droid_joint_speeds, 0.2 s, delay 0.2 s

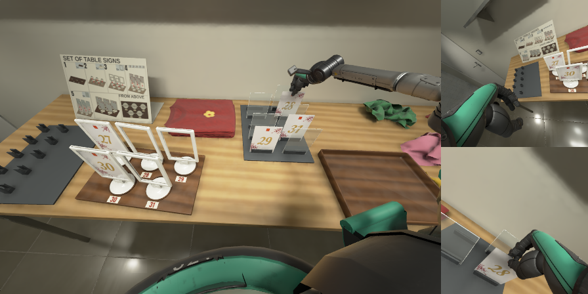R joints 91 66 -105 67 -113 32 -141, 623 -536 170, 19 -6 -98, 92 -33 20, 0, tips 15 40 123, 24 49 125, 6 49 125, -10 41 58, -21 40 53. L joints 109 116 -57 123 98 -101 19, 244 472 452, -2 0 -100, -98 -21 2, 22, tips 15 -28 124, 24 -65 125, 6 -65 125, -10 -40 66, -21 -39 60. Torso joints 354. Base. Head -17 48. Camera 90 -23 558, 62 -19 -76, -29 -96 1

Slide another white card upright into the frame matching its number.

[0.34, 0.26, 0.16, 0.58, -0.18, 0.55, 0.13, 1.00, 0.000, 0.000, 0.000, 0.000, 0.000, 0.000, 0.000, 0.000, 0.000, 0.000, 0.000, 0.000, 0.000, 0.000, 0.000, 0.00, 0.00, 0.00, 0.00, 0.00, 0.00, 0.00, 0.77, 0.000, 0.000, 0.000, 0.000, 0.000, 0.000, 0.000, 0.000, 0.000, 0.000, 0.000, 0.000, 0.000, 0.000, 0.000, 0.000, 0.000, 0.000, 0.00, 0.00, 0.00]
